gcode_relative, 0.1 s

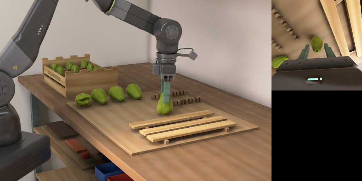R 388 -445 74, 0 1 -100, -89 -46 0, 53. Camera -1004 -940 505, 88 38 -27, 40 -92 1

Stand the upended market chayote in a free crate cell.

G91 G1 X0.4 Y-0.2 Z0.0 A0.1 B-0.2 C7.1 S47.9
